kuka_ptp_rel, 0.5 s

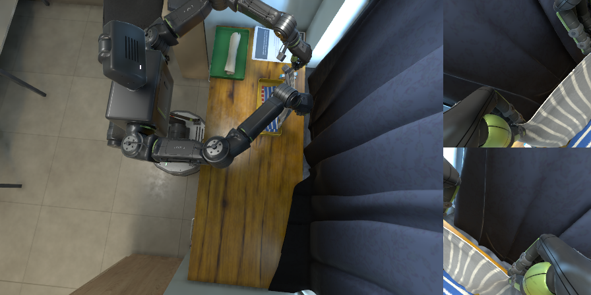R joints 108 7 -101 56 -91 62 -131, 651 25 1039, -2 13 -99, 99 13 -1, 0, tips 14 42 124, 21 49 125, 3 52 127, -12 47 122, -27 49 109. L joints 110 36 -103 72 89 -60 25, 651 208 1032, 2 3 -100, -98 22 -1, 0, tips 14 -43 124, 21 -52 126, 4 -49 124, -13 -46 122, -28 -49 110. Torso joints 355. Base. Camera 367 -360 1922, -2 20 -98, 100 8 0

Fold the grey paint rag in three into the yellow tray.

; hold
